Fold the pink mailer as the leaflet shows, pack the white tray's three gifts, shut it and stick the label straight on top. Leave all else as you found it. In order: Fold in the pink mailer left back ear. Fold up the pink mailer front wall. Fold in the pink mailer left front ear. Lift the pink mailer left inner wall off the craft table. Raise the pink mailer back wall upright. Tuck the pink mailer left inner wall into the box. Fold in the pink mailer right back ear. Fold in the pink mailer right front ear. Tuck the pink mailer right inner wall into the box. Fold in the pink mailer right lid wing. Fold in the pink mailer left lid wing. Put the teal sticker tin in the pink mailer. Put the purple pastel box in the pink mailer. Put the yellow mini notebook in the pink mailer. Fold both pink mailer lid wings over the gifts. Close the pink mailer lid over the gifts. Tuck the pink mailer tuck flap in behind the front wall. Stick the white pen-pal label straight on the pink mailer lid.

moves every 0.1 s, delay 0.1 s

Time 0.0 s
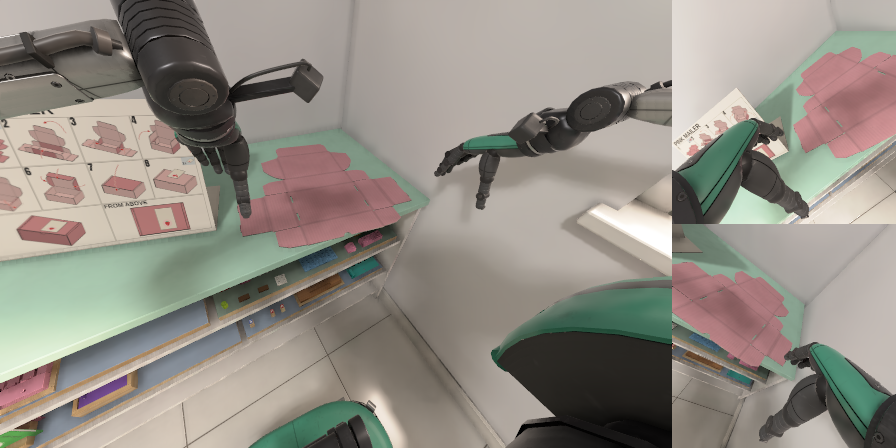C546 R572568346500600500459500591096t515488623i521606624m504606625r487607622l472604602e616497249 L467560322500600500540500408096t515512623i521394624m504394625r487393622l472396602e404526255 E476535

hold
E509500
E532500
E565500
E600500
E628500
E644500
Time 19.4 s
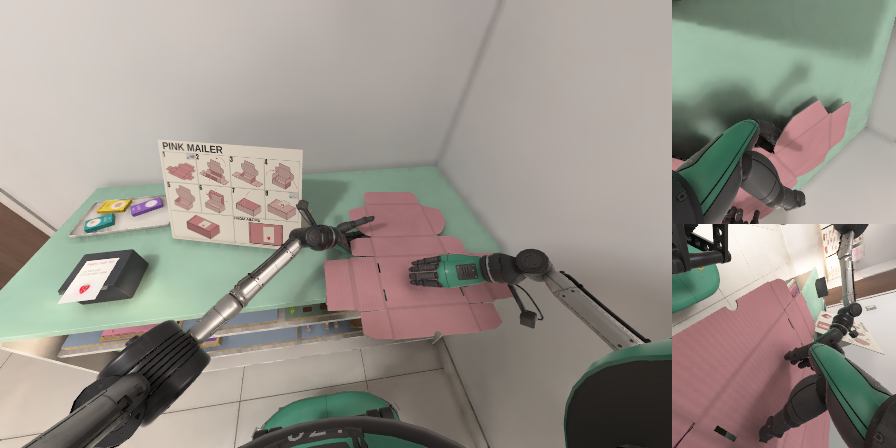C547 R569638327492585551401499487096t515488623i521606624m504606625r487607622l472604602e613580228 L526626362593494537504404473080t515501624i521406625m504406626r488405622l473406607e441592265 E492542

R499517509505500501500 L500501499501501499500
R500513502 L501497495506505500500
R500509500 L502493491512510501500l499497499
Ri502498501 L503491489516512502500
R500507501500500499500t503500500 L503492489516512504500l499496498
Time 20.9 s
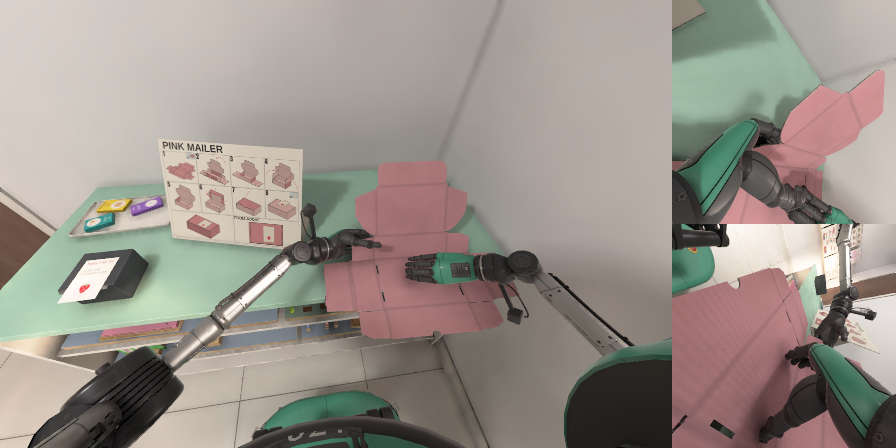C547 R569641331490582557401498487096t515487623i521607624m504606625r487607622l472604602e610584231 L529621345600504495498446416080t515501624i521407626m504406625r488405622l473407608e433596257 E492542

L505501482519505506500l499496499
Rt504502501i504495502 L505502482519505507500
L505502482519505507500i500504500
L506503482518505508500i501503501l500501500e492501493
Rt503503501i503495502 L505505482518506509500m500501501l500501501e491500494
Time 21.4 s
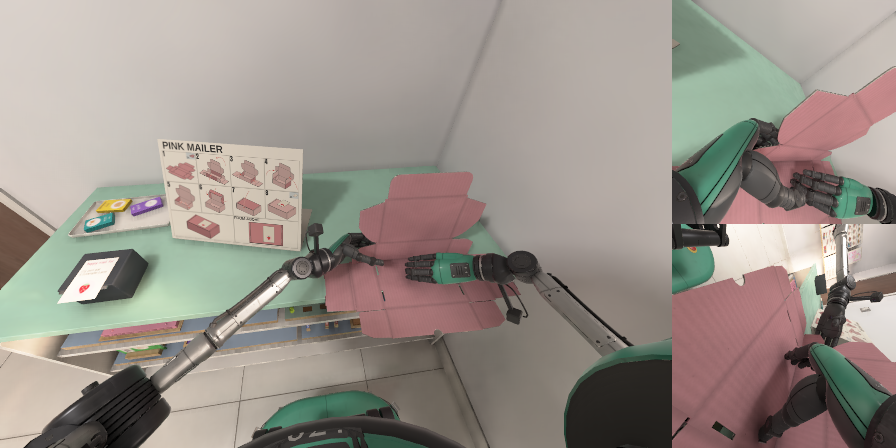C547 R568641331490582557401498487096t516487623i522607624m504606625r487607622l472604602e609584231 L530622337598518491496476403078t515501624i520409625m504407625r488405622l472403606e430598252 E492542

L504506482517506510500i500502501e492500494
L504507482517506510500i500502500l500501501e492500494
L504508482516506511500i500501500l501500500
Ri503494502 L503510482516506512500
Rt502503501 L503511483514507512500i500501500
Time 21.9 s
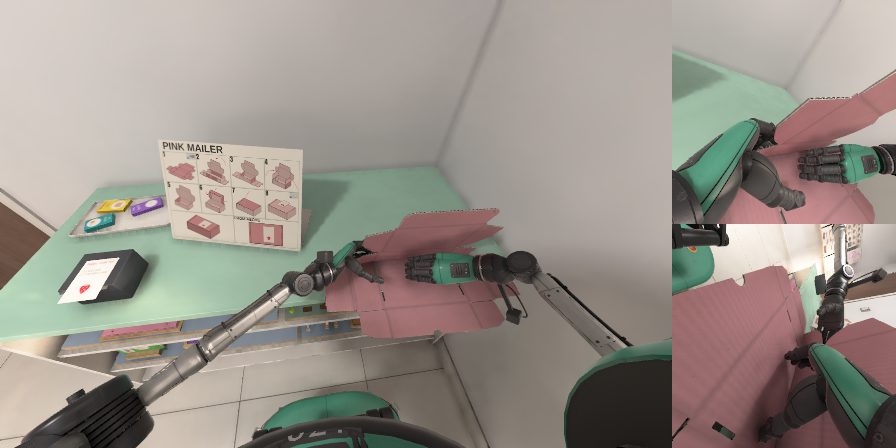C547 R568641331490582557401498487096t516487623i521607624m504606625r487607622l472604602e609584231 L531626329592538492489505401080t515501624i521408626m504405626r488404621l473405607e426599249 E492542

L502509488509505508500i499500500m499503500r500502500
hold
Lr500504500l499500500
Lm500504500
Ri502493502 Ll499499500
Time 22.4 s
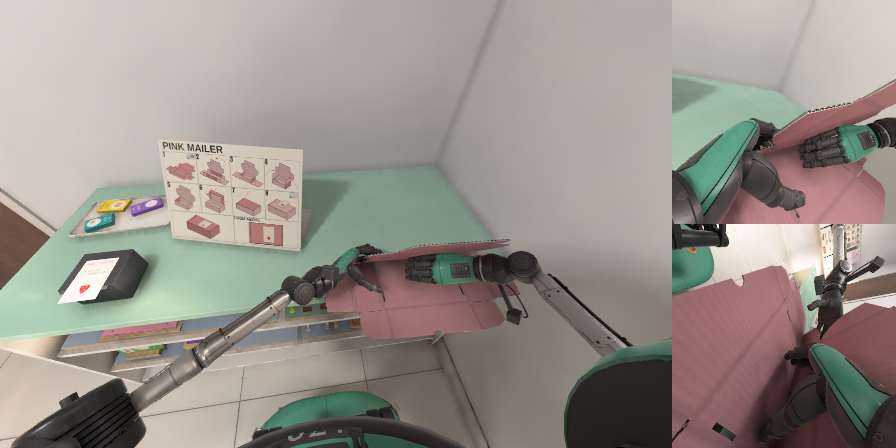C547 R568641331490582557401497487096t515488623i522607624m504606625r487607622l472604602e609584231 L531628325588547492483516403080t515501624i521407626m504405625r488403621l473405607e424599248 E492542

Li500500499r500504501
Rt502503501 Lr500505501
Li501499500m500505500
hold
Li500499500r500506501
Ri502492503
Rt502504501
Lr500506500
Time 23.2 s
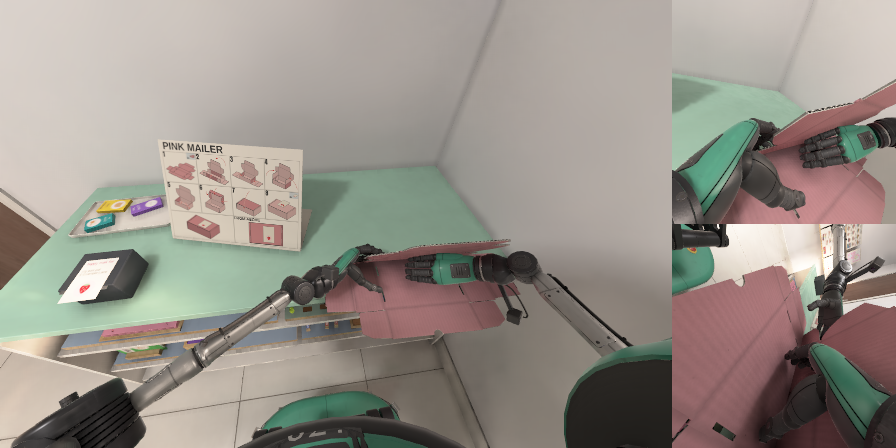C547 R568641331490582557401497486096t515488623i521606624m504606625r487607622l472604602e609584231 L531628325588547492483516403081t515501624i521406625m504405625r488404622l472404607e424598248 E492542

Ri502492502 L502502499497500500500t500502500i500498500m500503500r500504501l500498499
Rt503505501 L504499504492499496500t500508500i500492500m500496500r500499501l500494497
L505496510487498492500t500511499i500492500m500491500r500495501l500492496
L506494514484497490500m500489500r500494501
Rt503505501i502491502 L507494515482496489500i500496499m500492500r500495500l500497498
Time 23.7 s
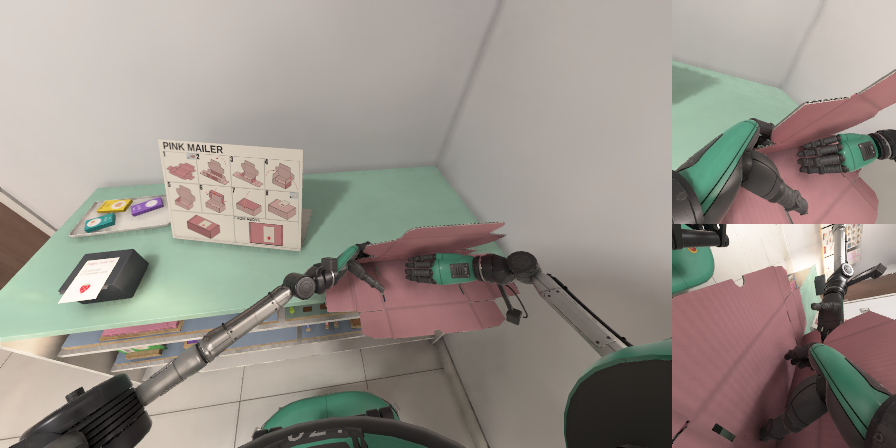C547 R568641331490582557401497487096t515489623i521606624m504606625r487607622l472604602e609584231 L532626328591539490486506401096t515510624i521397625m504398625r487400622l472397603e425598249 E492542

Rt503504501i502489503 L507494515482496489500m500497500r500495499
Rt503502500i502488503 L506494516482495490500r500496499
R501506501498501499500i502485504 L503495517482495491500
R501505501496501498500 L500496516482495492500l499497498
R501505503491501497500t504502501 L497498515484495494500i500501500l499496498
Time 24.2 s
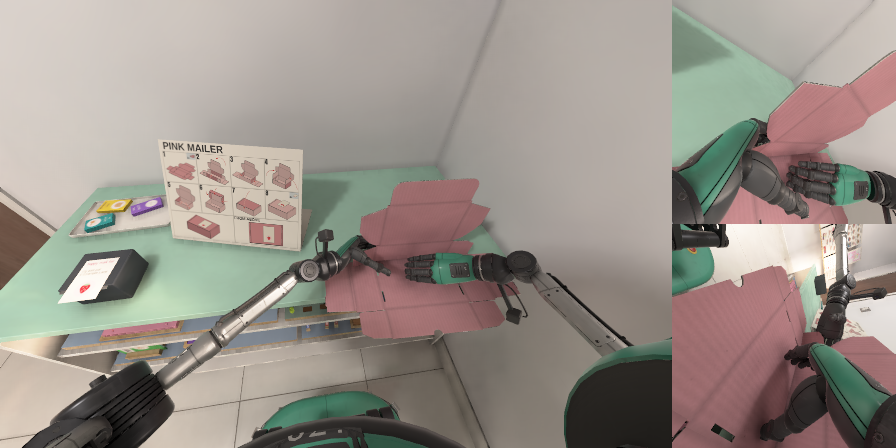C547 R568641331490582556401497487096t515490623i521605624m504606625r487607622l472604602e609584231 L535622335597520487492478403096t515512623i521394624m504393625r487393622l473398603e431598253 E492542

R501505504486500496500 L494500513486495497500
R502505505482500496500 L487505509491495503500l499496498
R502505505480500495500t503502500i501488503 L481510503497495509500i500499500
R503505505479500495500 L475514498502495515500
R503505505479500495500t502502500 L474515495505495517500l500501501
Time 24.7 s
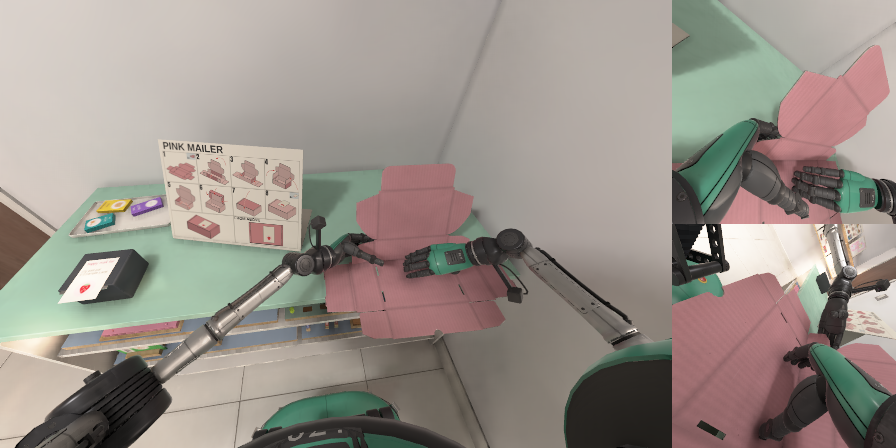C547 R568641332494594533401498487096t516490623i522602625m504606625r487607622l472604602e611581242 L529624339597521492501463407096t515512623i521394624m504393625r487393622l471393601e430597254 E492542

R503505505478501495500t502503501 L476512492505495517500l500502501
R502505505480501495500t501502501 L483508489504495516500
R502505503487500496500i500490502 L494499485501494514500
R502505501494500498500 L504492482498493513500i500501500l500498499
R502505499t499501500 L513488481496491513500
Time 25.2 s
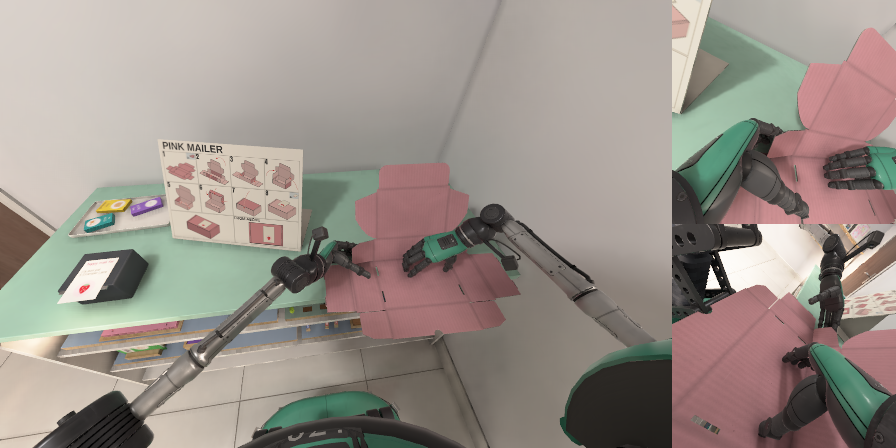C547 R568641333499600504401499487096t518492623i522599626m504606625r487607622l472604602e607581258 L520629334588547503519471406096t515512623i521393624m504393625r487393622l472398604e426601244 E492542

Ri499493501m500500501 L519487482494489514500e528508494
Rt499501500 L525488485493488512500i500501501e529503506
Rt499501500i499493501 L529490487492487509500e532500512
Rt498501500i499493502 L533493490492487506500i500502501e538499510
Ri498492501 L535497492492488505500e542498509
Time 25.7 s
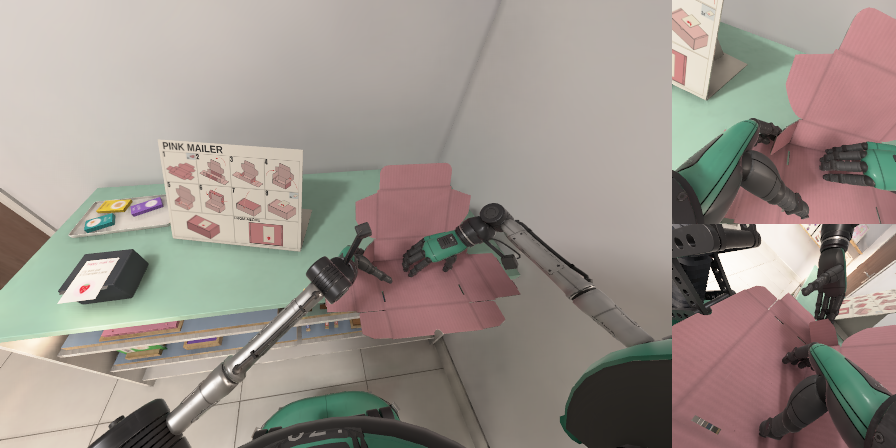C547 R568641334498600503401499487095t517492623i522597626m504607625r487607622l472604602e607581259 L529624326576564514544467417096t515512623i521393624m504393625r487393622l472395602e439604242 E492542

Ri498494501 L536501496494491504500i500503501e536494514
Ri498495500 L534505499496494504500i500503501e527491520
Rm501500500 L529507505498497504500i500503501e518488523
Ri499495501 L523509508500500504500e512487524
Ri499493502 L517511511504505503500e501488522
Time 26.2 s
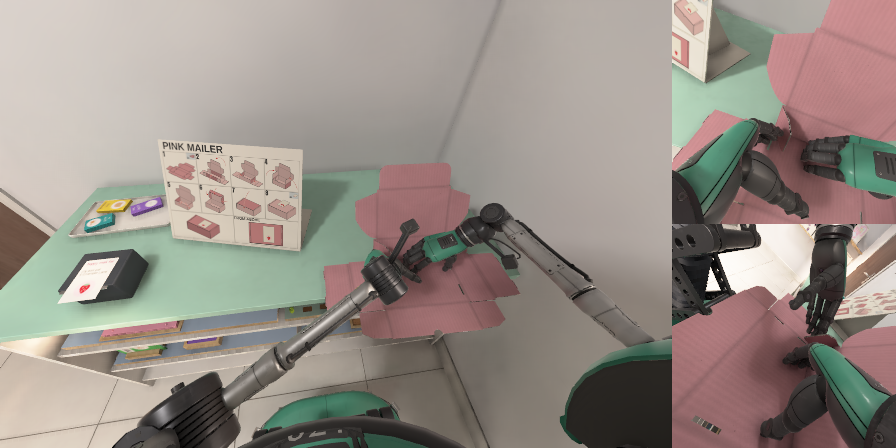C547 R568641333498600503401499487094t516492623i521597626m503607625r487607622l472604602e607581259 L544625326569570519557465425096t515512623i521395624m504393625r487393622l472395602e455601250 E492542

L511512511507508503500e493490519
Ri499496500 L505509508506507502500e492494512
Rm501499500 Le495498505
Ri500498500
Li500500499
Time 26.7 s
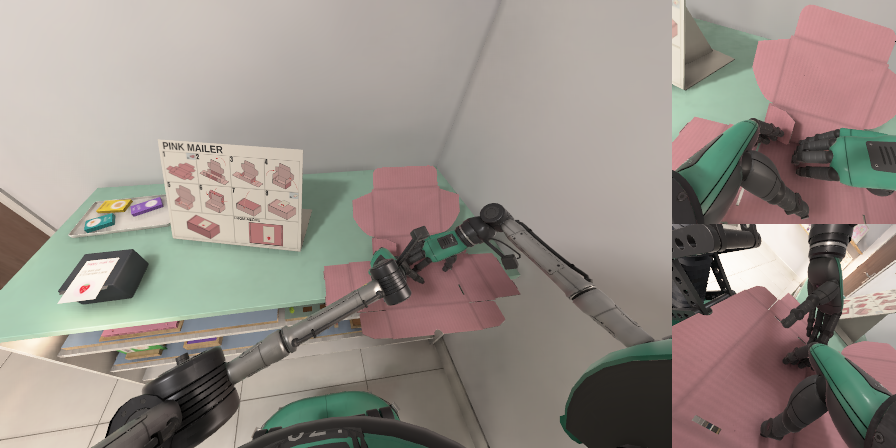C547 R568641333498600503401499487094t515493623i520597626m504607625r487607622l472604602e607581259 L548629329568571519551473419096t515512623i521396625m504393625r487393622l472395602e454596258 E492542

hold
Ri499497501
R501505499i499496501 Li500503501
Rm500499501 Li500505502
Ri500497500 L501501502i500507503
Li500506502
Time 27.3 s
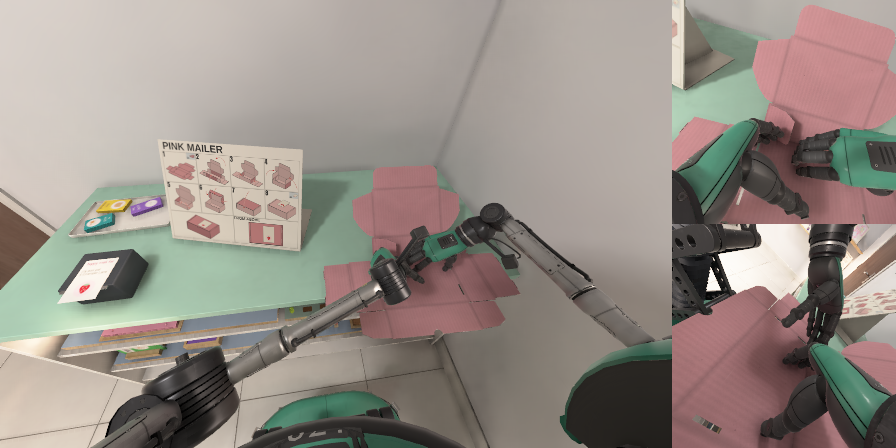C547 R568641333498600503401499487094t515493623i520597626m505607625r487607622l472604602e607581259 L548629329568571519551473419096t515512623i521398625m504393625r487393622l472395602e454597258 E492542

L500500501i501502500
Li500494498
Ri500497501m499499500 Li500491498
Li500494499
Rt501500500i500496501 Li500496499
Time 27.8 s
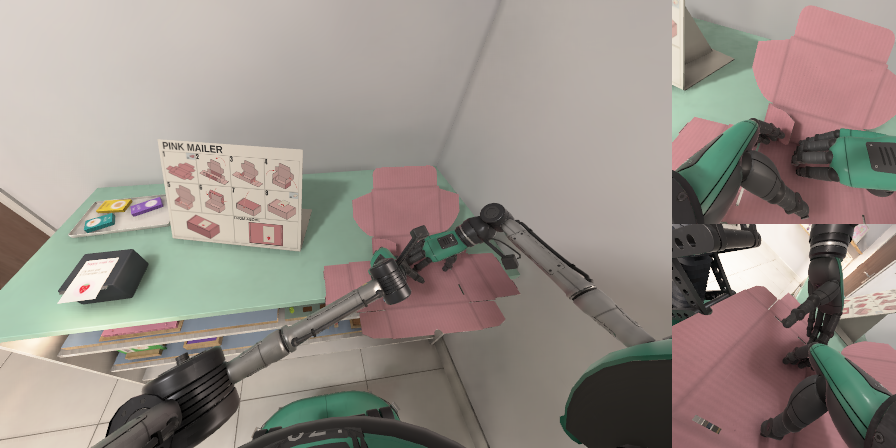C547 R568641333498600504401499487094t515493623i521597626m505607625r487607622l472604602e607581259 L548629330568571519551472419096t515512623i521398625m504394625r487393622l472395602e454597258 E492542

Ri500495501 Li500497499
hold
Ri500496501 Li500498499
hold
hold
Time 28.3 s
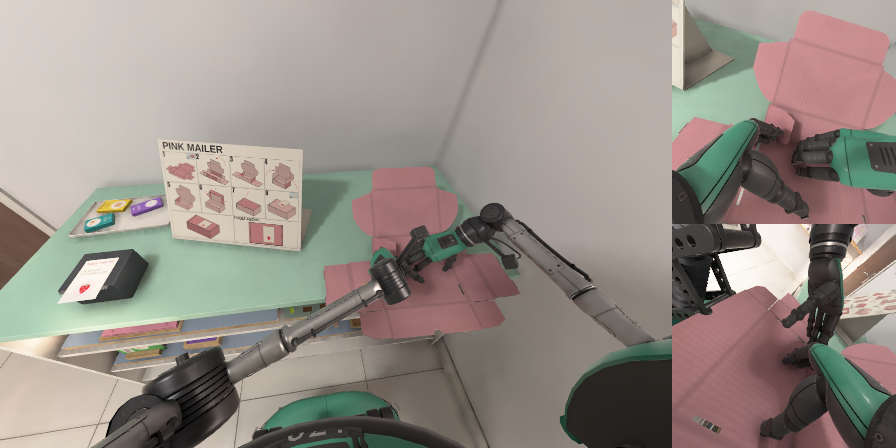C547 R568641333498600503401499487094t516493623i520597626m504606625r487607622l472604602e607581259 L548629330568571519551472419096t515512623i521394624m504394625r487393622l472395602e454597258 E492542

Ri500497500 Li500498500
Ri500498500
hold
Ri500496501 Li500499500
Ri500495501
Rm499499501
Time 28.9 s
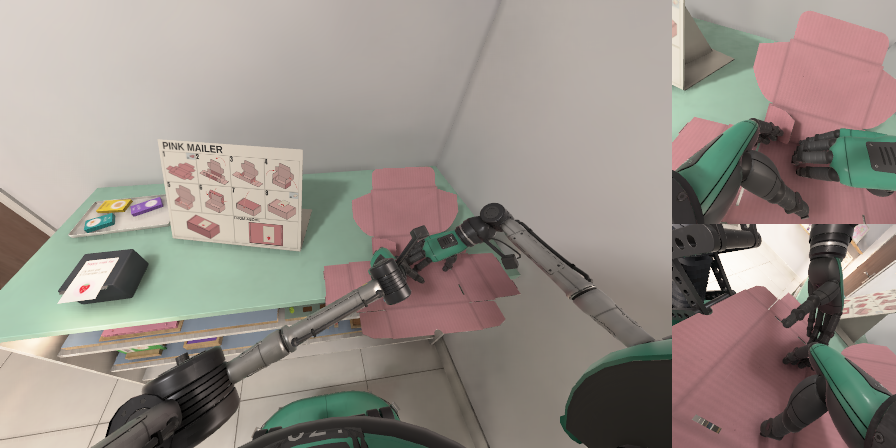C547 R568641333498600503401499487094t516493623i521597626m504606625r487607622l472604602e607581259 L548629330568571519551472419096t515512623i521394624m504394625r487393622l472395602e454597258 E492542

Ri500496501
hold
hold
Ri500498500
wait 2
Ri501496501
Rt499500500
Li501500500
Rm499500500
Ri500497501
Li500501500
Ri501498500
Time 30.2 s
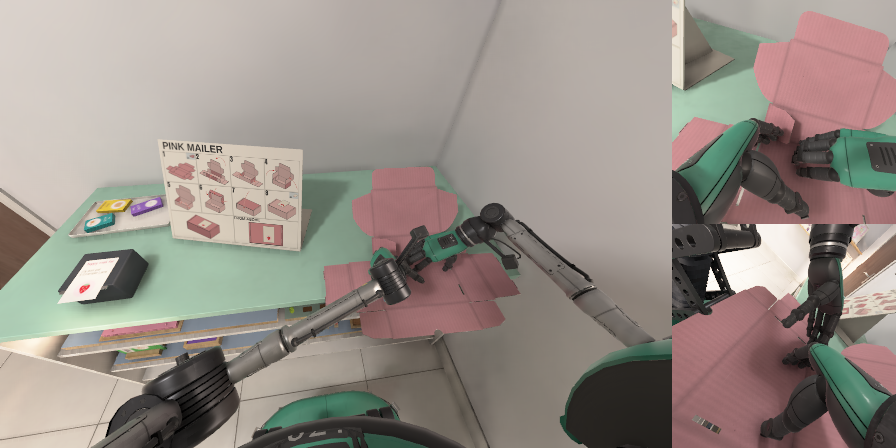C547 R568641333498600504401498487094t515493623i521597627m504606625r487607622l472604602e607581259 L548629330568571519551472419096t515512623i521394624m504394625r487393622l472395602e454597258 E492542

Ri501499500
Rt501500500
hold
Rm500499500
hold
Li500502500
Li500503501
Li499504501
Ri500499500 Li499506502
Li500503501
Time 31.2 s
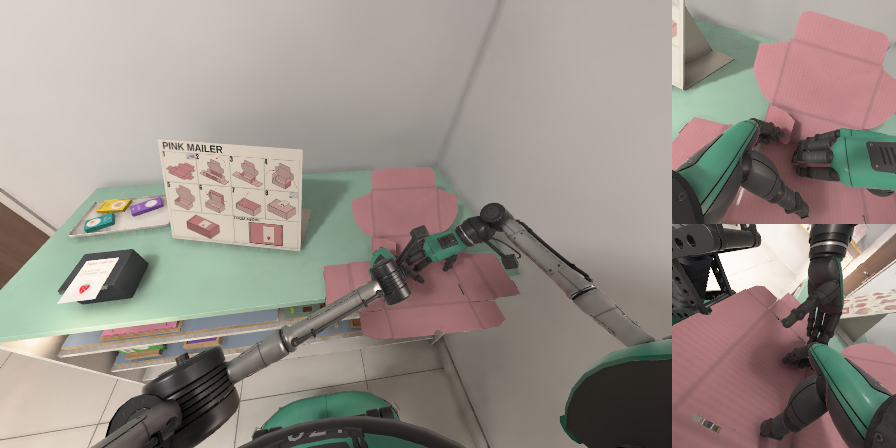C547 R568641334498600503401499487094t516493623i521597626m504607625r487607622l472604602e607581259 L548629330568571519551472419096t515512623i521398625m504394625r487393622l472395602e454596258 E492542

Li500496499
Li501494499
Li500495499
Li500497499
hold
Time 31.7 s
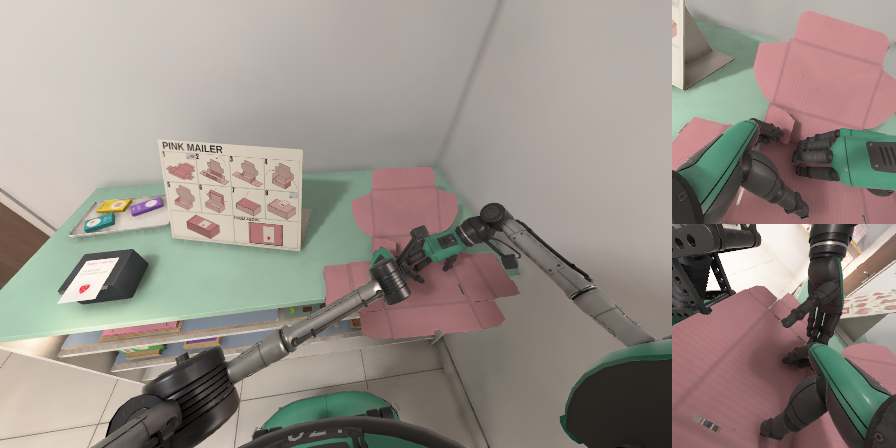C547 R568641334498600504401499487094t516493623i521597626m504607625r487607622l472604602e607581259 L548629330568571519551472419096t515512623i521395624m504394625r487393622l472395602e454596258 E492542

hold
Ri500498501m501499501
hold
Ri500497501
Rt500499500i499498500
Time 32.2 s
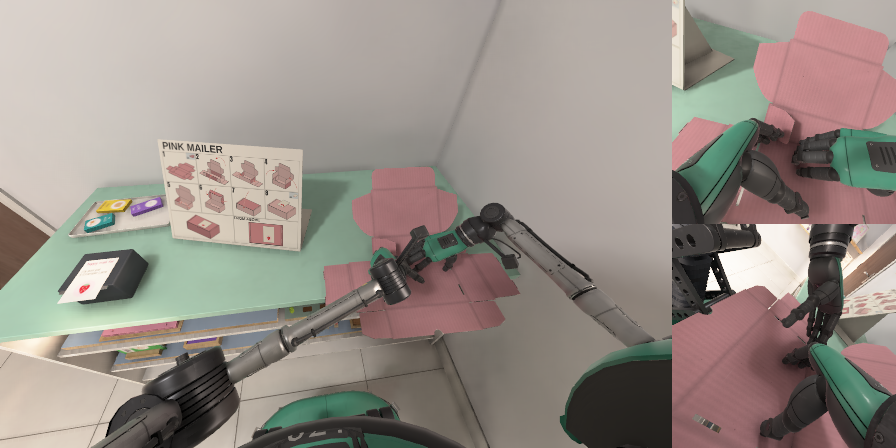C547 R568641334498600504401499487094t516492623i521597626m504606625r487607622l472604602e607581259 L548629330568571519551472419096t515512623i521397625m504394625r487393622l472395602e454597258 E492542

Rt500501500i499499500
Rt500501500i499500500 Lm501500500
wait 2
Ri500501499
Lm500499500
Ri500502499m501498500
Ri500501500
hold
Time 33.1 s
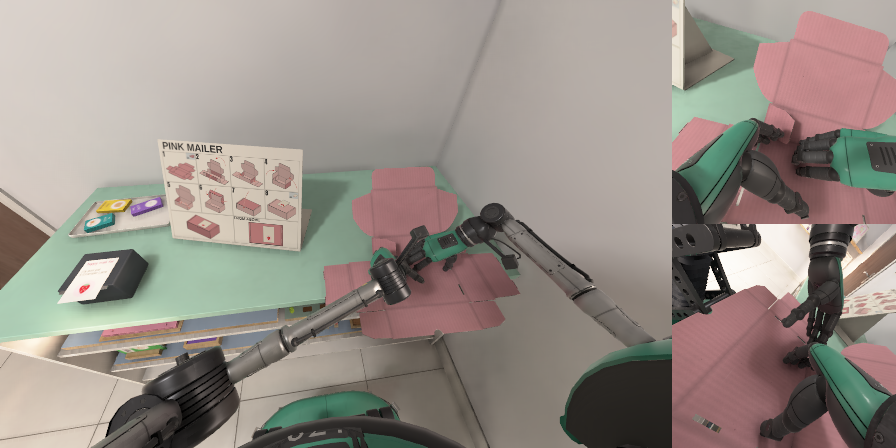C547 R568641334498600504401499487095t516493623i521599626m504607625r487607622l472604602e607581259 L548629330568571519551472419096t515512623i521397625m504394625r487393622l472395602e454596258 E492542

Ri500499500
Ri500498500m500498501
Rt499500500
Ri500497501
Ri500497501
Ri500496501
Ri500496501
Rt500501500i500495501
hold
Ri500495501 Lm499499499
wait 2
Ri500494501
Lm501501501
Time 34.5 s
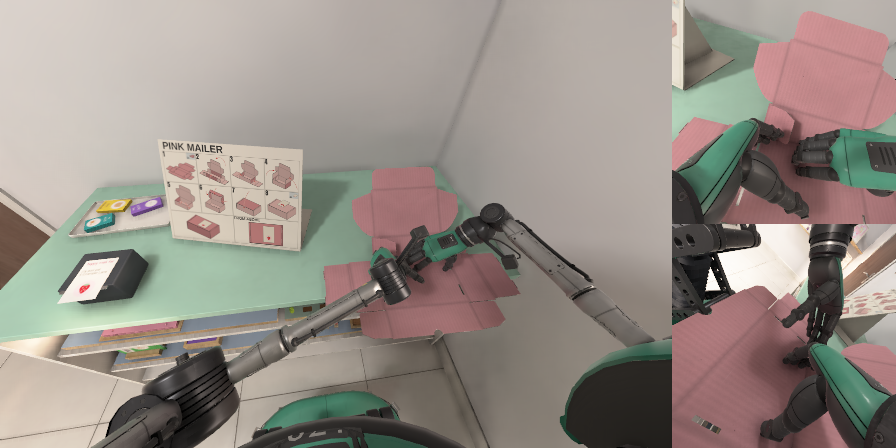C547 R568641334498600504401499487094t516492623i521597626m504606625r487607622l472604602e607581259 L548629330568571519551472419096t515512623i521397625m503393625r487393622l472395602e454596258 E492542

Li501496499
hold
Li500498499
hold
Rm501500501
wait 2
Rt500497501
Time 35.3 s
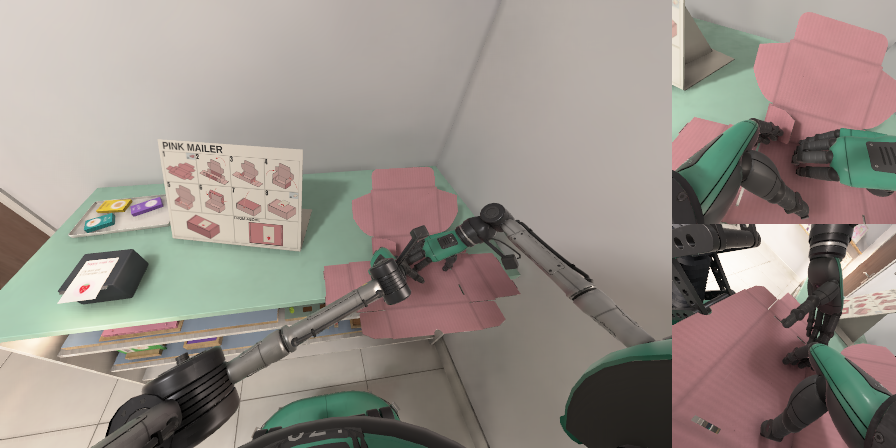C547 R568641334498600504401498487093t516493623i521596626m504606626r487607622l472604602e607581259 L548629330568571519551473419096t515512623i521394624m504394625r487393622l472395602e454597258 E492542

Ri500495501
Rt500496499 Li500501500
Rt500497498
hold
Rt499498500 Li500502501
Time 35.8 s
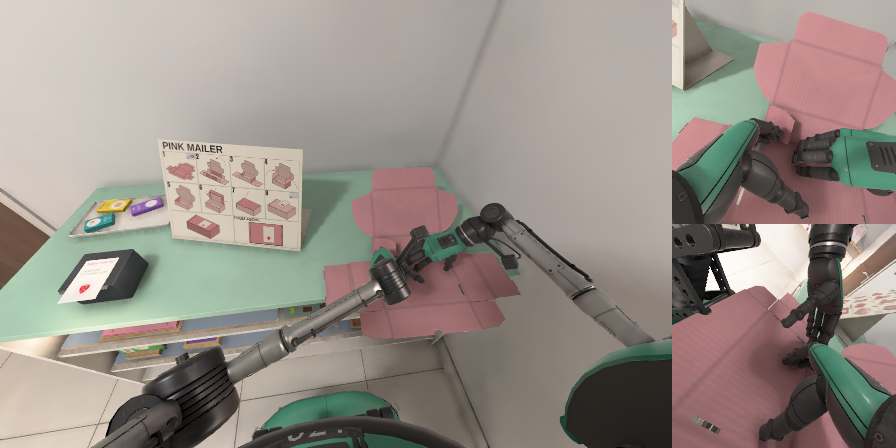C547 R568641334498600504401498487096t516488622i521596626m504606626r487607622l472604602e607581259 L548629330568571519551472419096t515512623i521394624m504394625r487393622l472395602e454596258 E492542

Rm500501500 Li500503501
Rt500501501 Li500504501
Li500503501
L500499501499499499500t500497501i500507502m500503500r500503500l500502501
L496493500497497498500t500492502i500511501m500509500r500509500l500506504e495497506
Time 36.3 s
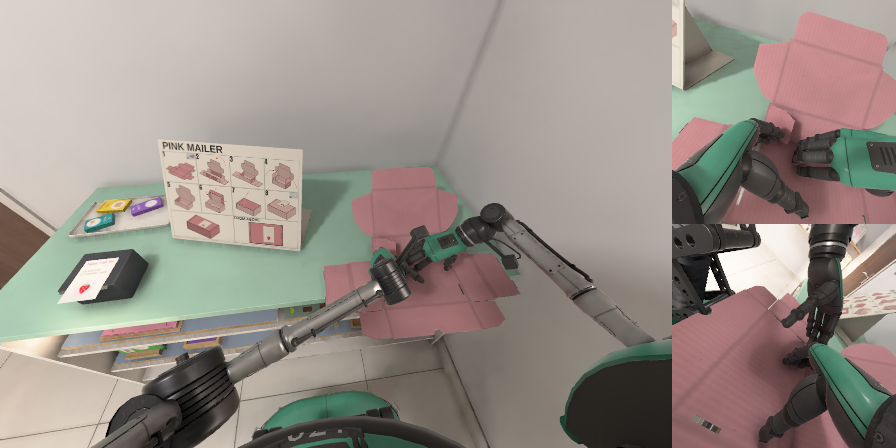C547 R568641334498600504401498487096t515488623i520596626m504606626r487607622l472604602e607581259 L548629330568571519551472419096t515512623i521399625m504394625r487393622l472396602e454596258 E492542

L491488499495495497500t500489501i500512500m500512500r500512500l500508504e491495508
L485486499494495497500t500488500i500508499m500512500r500511500l500507504e490499502
Rm500501500 L482488499495497497500t500490500i500502500m500512500r500512500l500508503
R500505498 L479491497498499497500t500490500i500504500m500505500r500505500
R497505498 L476493494500501497500t500495500m500505500r500505500
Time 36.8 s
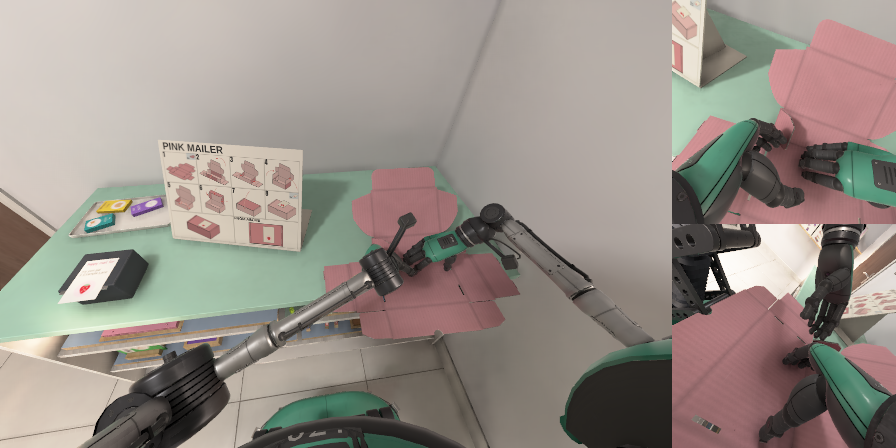C547 R568641334498600504401498487096t515488623i520596626m504606626r487607622l472604602e607581259 L541624329570569518555464425069t515496625i521412626m504412625r488411622l472408608e450596259 E492542

R489505498 L472496485501503498500t500496500m500503500r500503500l500504501
R480506498500499498500 L469498477502504499500t500497500r500503500
R474507497i501500500 L470501470503505502500t500487499i500505499m500504499e462505481
R471508497500499498500i500507500m500499500 L475503470505507507500t500498500i500501500m500501500e466501486
R471508497i500510499 L484505473507510514500t500503500i500499500e478498495
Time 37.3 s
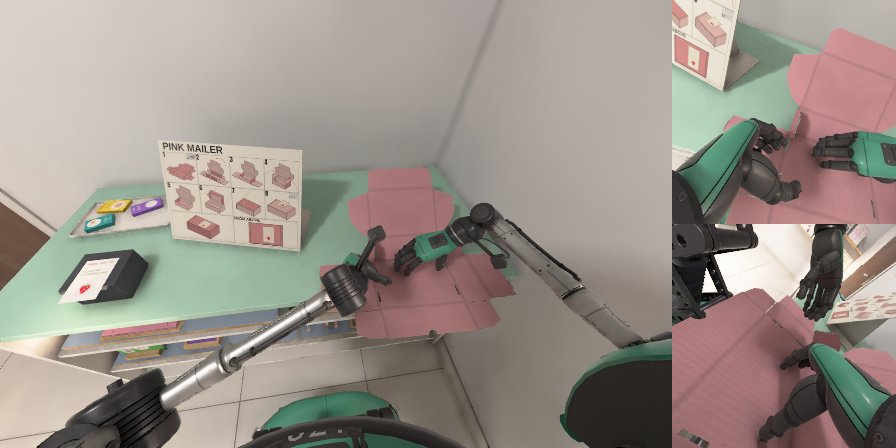C547 R560641334498600504401498486093t515488623i521585628m504607626r487607622l472604602e605582260 L527622319571568516550466420052t515485624i521418625m504417625r488415622l472413609e434600251 E492542

R471508497499499498500i500512498 L493507476509513520500e490496503
R471508497500499497500i500511498 L499507479510515524500e498495510
R471508497500499498500 L501507480511516526500e503494512
R471507497500499498500 L502507479511516527500e506495513
R471506497500499498500i501507498 L502508479511515526500e508495513
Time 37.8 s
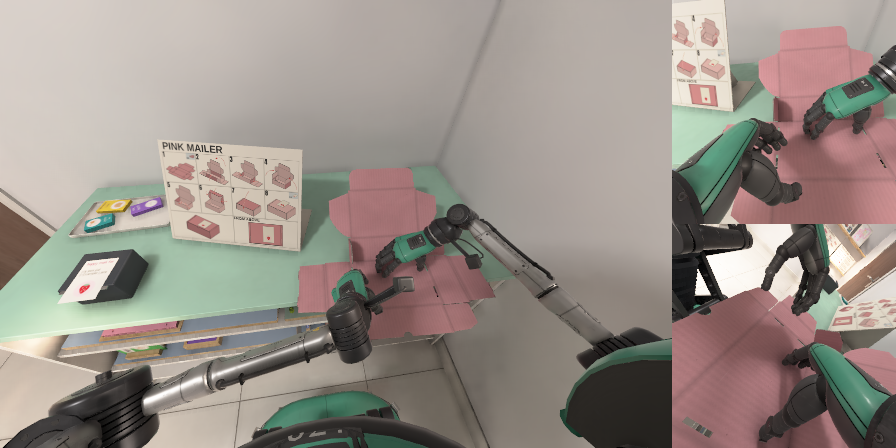C547 R547641333498600503401498485096t515488623i520595627m504606626r487607622l472604602e601586261 L523626307545588516536498407059t515490624i521416625m504416625r488415622l472413609e428598252 E492542

R471506497i501507498 L502509479511515526500
R474506497500499498500i501507498 L502509478511516526500
R484506498i500504499m500504500 L501509477511516527500
R493506498i500503499m500506500 L501508480510514524500
Rm499507500 L501506488506509515500
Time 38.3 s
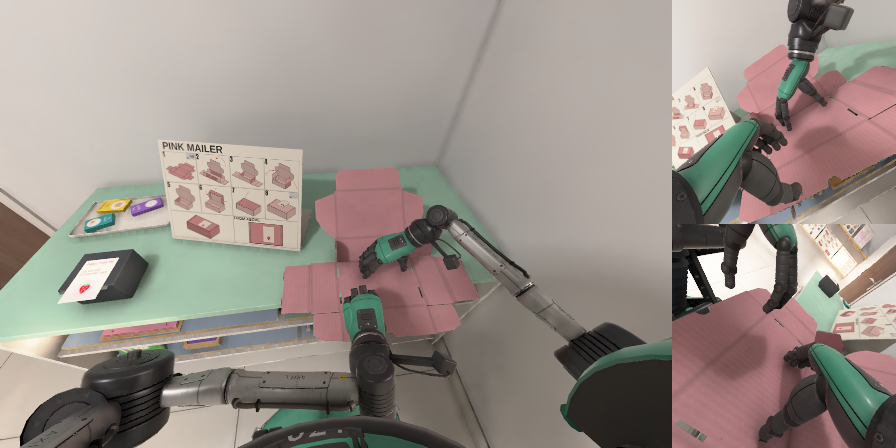C547 R536641332498600504401498483096t515488623i521604625m505601625r487607622l472604602e596588264 L522631296508596528504528404059t515490624i521416625m504416625r488415622l472413609e433596258 E492542

Ri500502500m499509500
Rm499509500
Rm499510500
Rm499509500
hold
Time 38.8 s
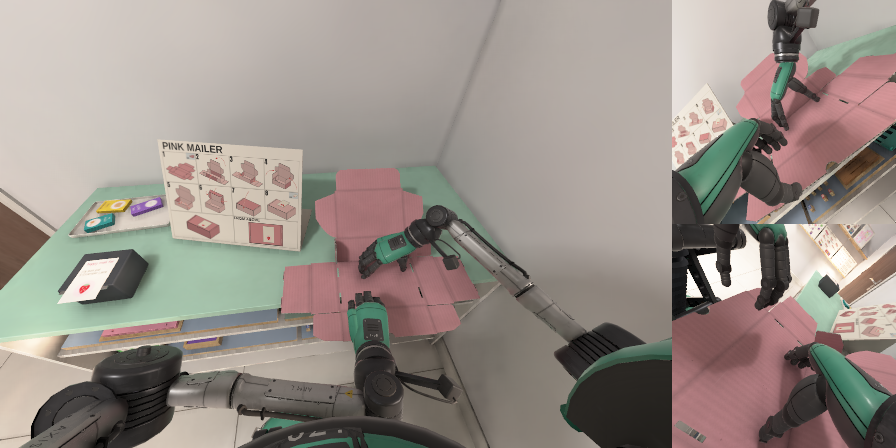C547 R536641332498600504401498483096t515488623i521606624m504608625r487607622l472604602e596588264 L522632294501595531496531405059t515490624i521416625m504416625r488415622l472413609e434595259 E492542

hold
Rm500503500 L499500500
Rm500502500
hold
Rm500501500 L500500500
hold
Rm501500500
R499502498 L500505499501500500500e501499502
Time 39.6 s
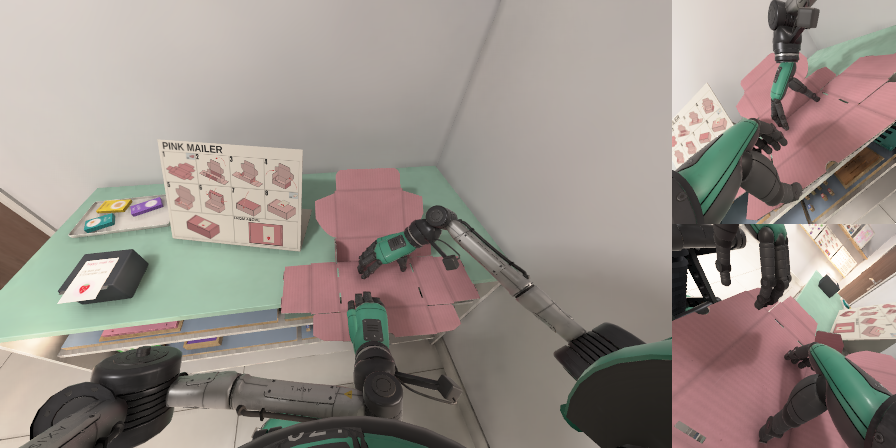C547 R536641332498600504401498483096t515487623i521606624m504609625r487607622l472604602e596588264 L522632293502595531496531405059t515490624i521416625m504416625r488415622l472413609e434595259 E492542

R499498498m501499500 L501514498503501500500e502500500
R502495497499501498500m501499501 L502520496505501500500
R507493497500502499500m500498501 L503522495506501500500
R513495495500504499500 L503520496505501500500
R517498494500506499500 L502517499504501500500
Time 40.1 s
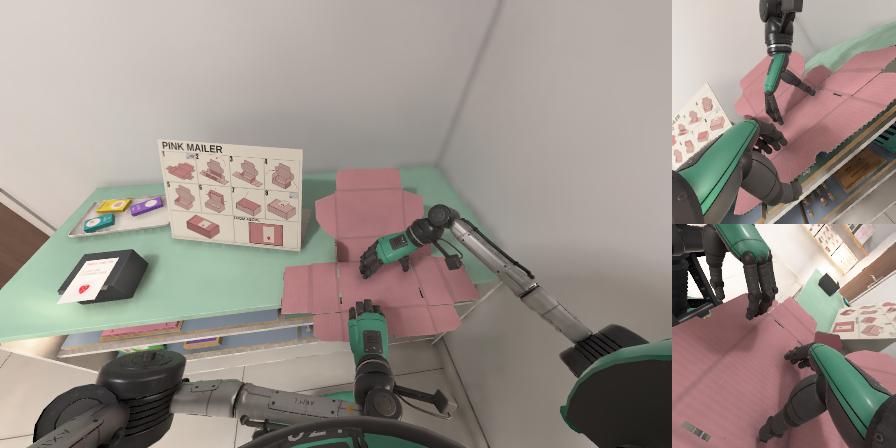C547 R537639331499600504401500485096t515488623i521606624m504607626r487607622l472604602e597588263 L523640292502593537495537407059t515490624i521416625m504416625r488415622l472413609e435596257 E492542

R516502495500506500500 L501511504503501500500
R511505497500504500500 L500505508
R505508498 L499500512
R502509499 L498499513
R500508500m500499500 L499490511499500499500e498494508
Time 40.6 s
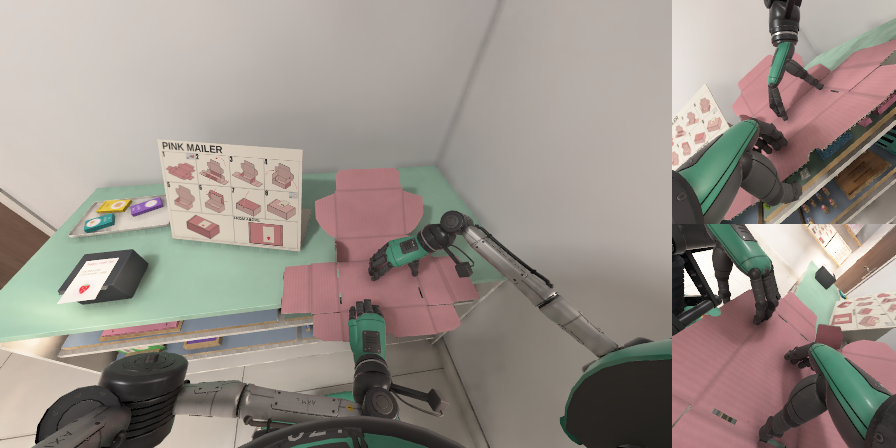C547 R543641329500600504400500492096t515488623i521606624m504607625r487607622l472604602e601587258 L523643296502591540494540409059t515490624i521416625m504416625r488415622l472413609e436597257 E492542

L500476508498500500500e497493510
L499465510497500500500e496491512
R500506499499501498500 L498463515495501500500t500498500e495491513
Rm499498501 L497466523493501500500t500496500e494488515
L496472530492502501500t500494500
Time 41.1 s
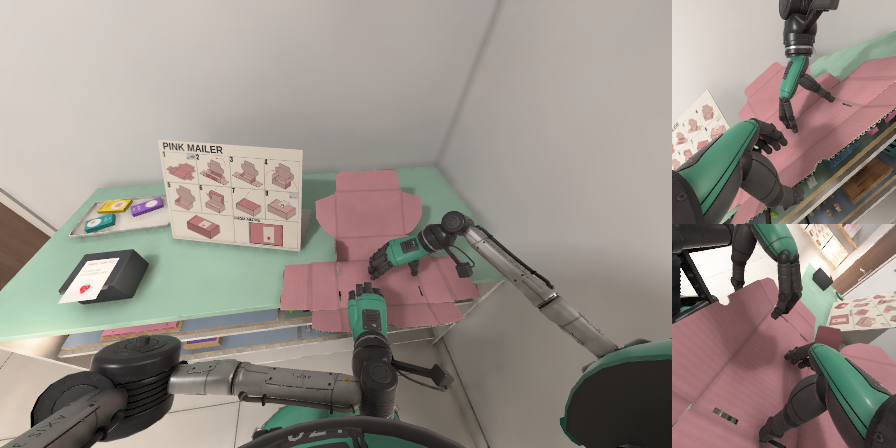C547 R543641330498600504400498493096t514487623i521606624m504607624r487607622l472604602e601587258 L523631301503593535493536407065t515496624i521416625m504416625r488415622l472413609e434593262 E492542

R501509499 L495480537492502501500t500493500
Rm501498502 L494489540492502501500t500492500
Rm501497502 L493497541491501500500t500491500
Rt501500500m502496502 L492504539491500500500t500490500e498489511
Rm503495502 L492509534492500500500t499489500e500491510
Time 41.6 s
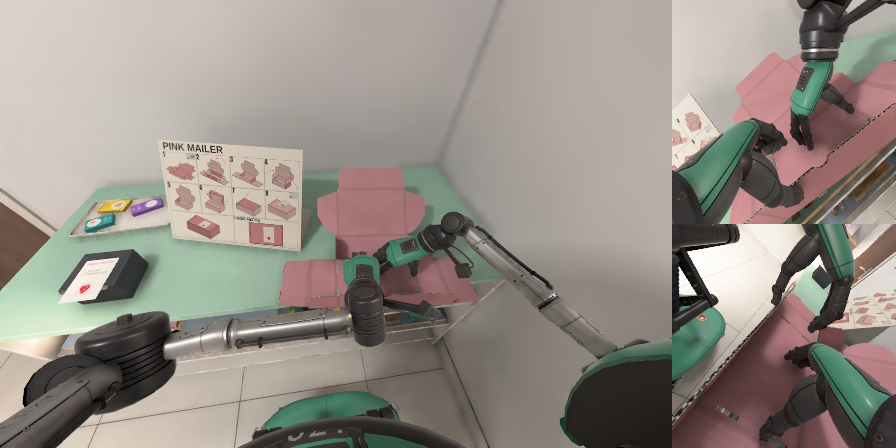C547 R543641330498600504400499494096t515489623i521606624m501609625r487607622l472604602e601587258 L520625317502598521490521403064t516495624i521416625m504416625r488415622l472413609e432588268 E492542

L494512527494500501500t499489500e501494507
Rt501498499m504494502 L495511518496500501500t498489500
Rm505493502 L497506510t497491500
hold
Rm506492502 Lt497493499
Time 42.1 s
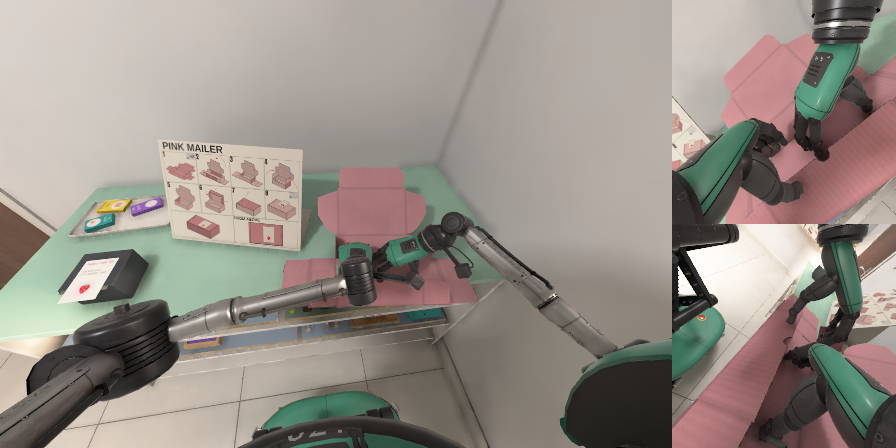C547 R543641330498600504400498494096t516488623i521606624m502609625r487607622l472604602e601587258 L518629326501599513490513401059t517489625i521416625m504416625r488415622l472413609e432585271 E492542

Rt500499500 Lt497494499
Rm505492502 Lt497494499
Rm504491502 Lt497495500
Rt500501500
Lt497496500
Rt500501500m503491502
Rt500502500
Lt497496500
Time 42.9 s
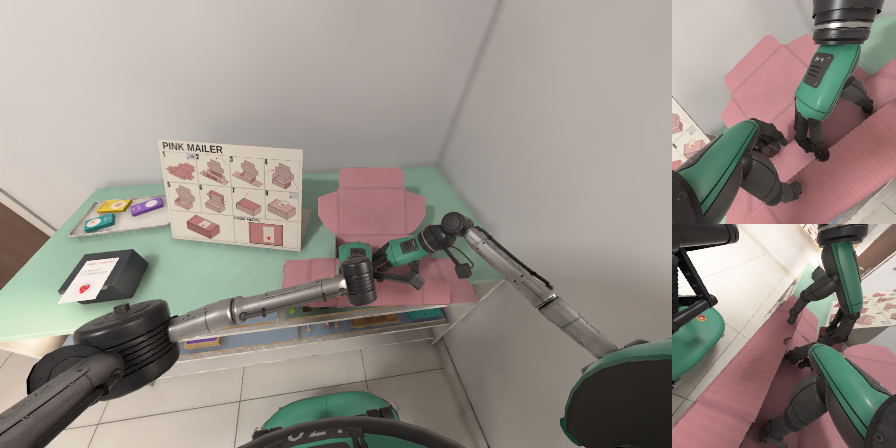C547 R543641330498600504400498494096t515488623i521606624m505607625r487607622l472604602e601587258 L518629326501599514490514401058t515489624i521416625m504416625r488415622l472413609e432585271 E492542

Rt500503500m502490502 Lt497497500
Rt500503501
hold
Lt498497500
Lt498498500
Rm501491502
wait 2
Rm501491502
Lt498498499
Lt498499499
Rm501491502
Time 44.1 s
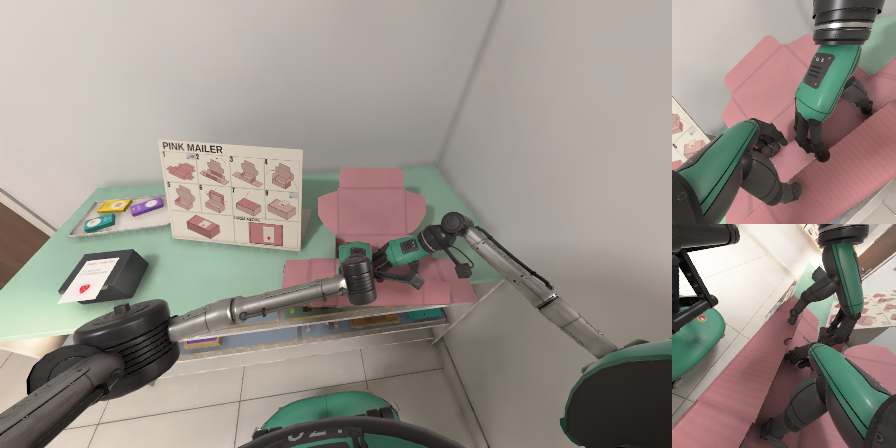C547 R543641330498600504400498493096t515490623i521606624m505606625r487607622l472604602e601587258 L518629326501599514490514401059t515490624i521416625m504416625r488415622l472413609e432585271 E492542

hold
Rt501502500m500491502
Lt499498501
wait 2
Rt501502501
hold
Lt499499500
hold
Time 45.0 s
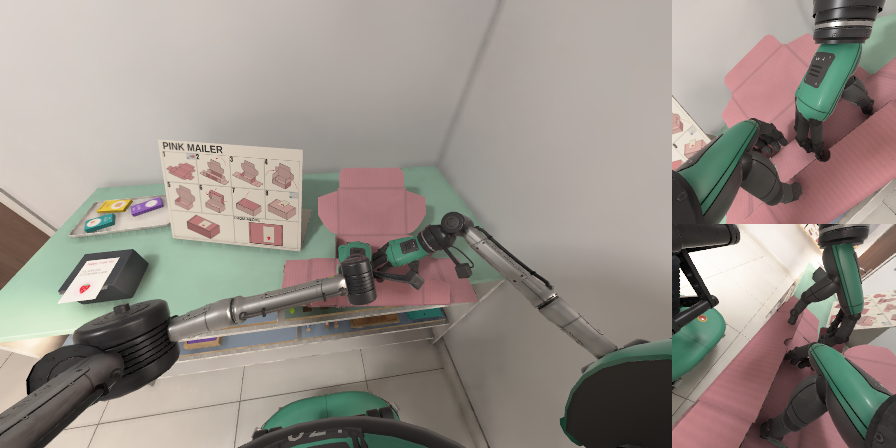C547 R543641330498600504400498493096t515491623i521606624m504606625r487607622l472604602e601587258 L518629327501599514490514401059t515490625i521416625m504416625r488415622l472413609e432585271 E492542

Rt501501500
hold
hold
hold
Lt499500500
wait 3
Lt498499499
hold
hold
L500500498501500500500i500501500m500501500
L500493487505503499500t500499501i500505500m500505500r500506500l500506500
L500486473509506499500r500510500l500510500
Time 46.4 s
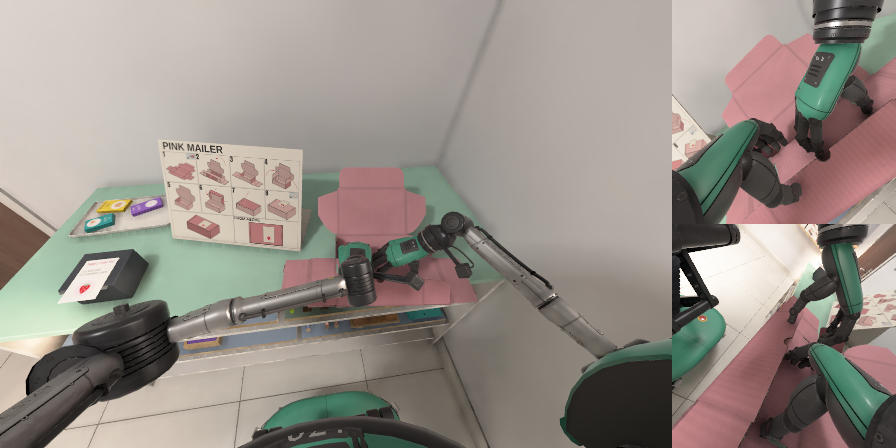C547 R543641330498600504400498493096t516491623i521606624m504606625r487607622l472604602e601587258 L518629326501599514490515402059t515491624i521417625m504416625r488415622l473413609e432585271 E492542

Rt500501500 L497488465510507499500i500505500m500505500r500505500l500504500
L493496465508507499500i500505500m500505500r500505500l500504500e478502488
L483506473503508500500t500497500i500501500m500501500r500504500l500503500e469497488
L473512482499511501500t500490499i500504499m500502499r500502500l500502500e459490488
L464516490496514501500t500489499i500505499m500502499e451483486
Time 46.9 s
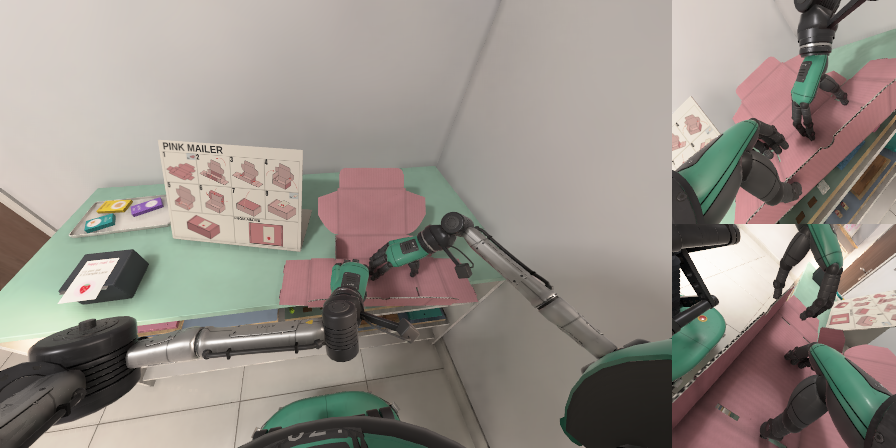C547 R542641330498600504400498493096t516491623i521606624m504606625r487607622l472604602e601587258 L513627311505597526478526406051t515489625i521423625m504423625r488425622l473423609e422586265 E492542

Rm500492502 L459517495495516501500t500498500i500502500m500502500
L457518497494517502500t500498500m499500500
L460517498494516502500t501485498i500506500m500504500
L473509504496512501500t500498500i500499500m500501500
L489501511498507500500
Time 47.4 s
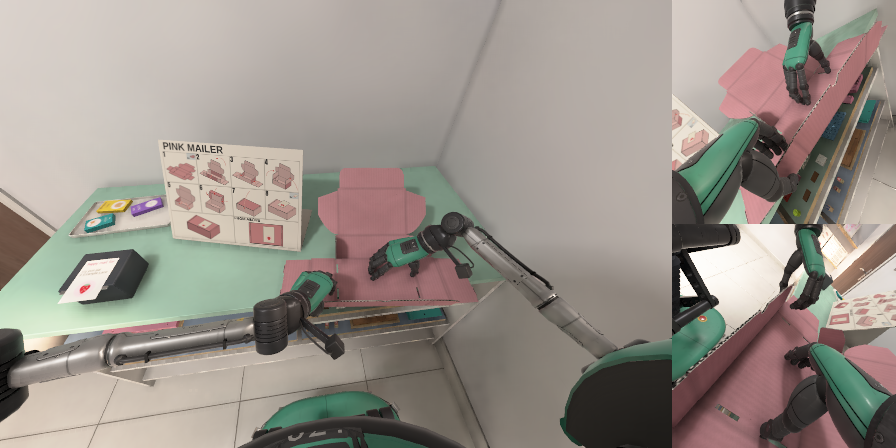C547 R543641330498600504400498493096t515491623i521606624m504606625r487607622l472604602e601587258 L494635308508598516453518413031t516474623i521430625m504427625r488425622l473423610e399576257 E492542

L499497515499505500500
L502497515500504500500e501491510
L502496515500505500500t500501500
L503497514500505500500t499501500
L505496514500506500500t499500500
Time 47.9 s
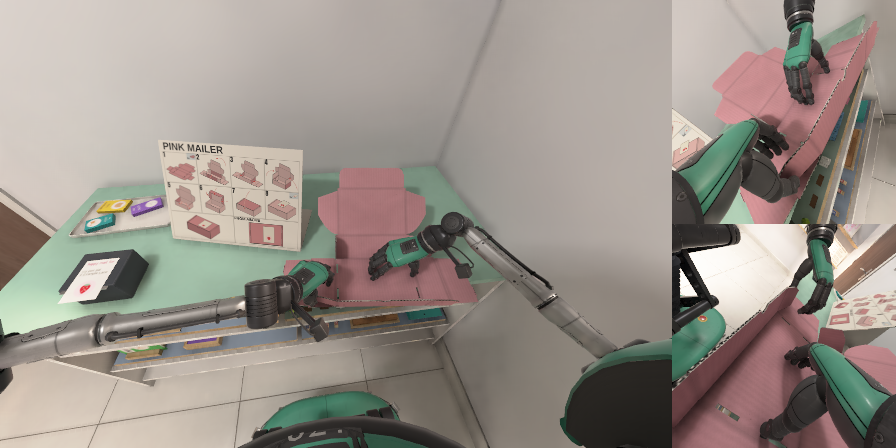C547 R543641330498600504400498493096t516491623i521606624m504606625r487607622l472604602e601587258 L493634315509599514445517418041t516482624i521425625m504426625r488425622l473423610e396570260 E492542

Rm501493501 L507496513500506500500
L509496513500506500500
L511497513500506500500t499498500
L513497512500507500500t499497500
L516497511500508500500
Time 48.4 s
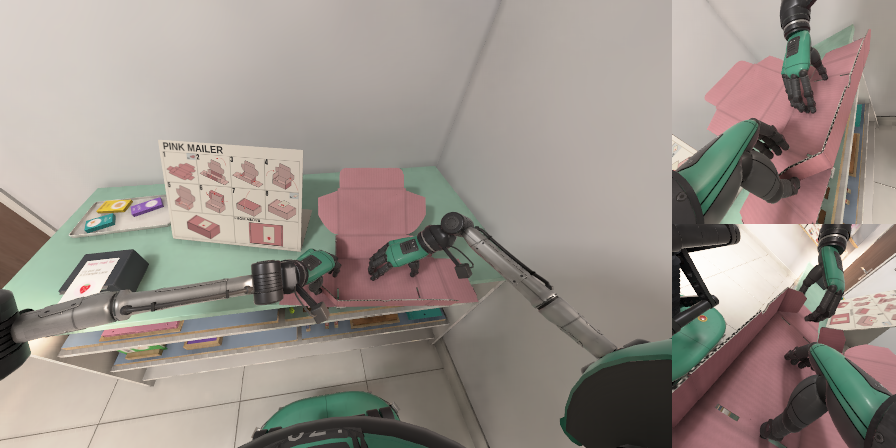C547 R543641330498600504400498493096t516491623i521606624m504606625r487607622l472604602e601587258 L497632321511599513437517424042t515483625i521425625m504426625r488425622l473423610e399567265 E492542

L519497510500509499500
L522497509500508499500t499497499
L522498506500503500500
Rm500493502 L521499503500497500500t500497499e516505510
L518499499500494500500t500497500e515509506
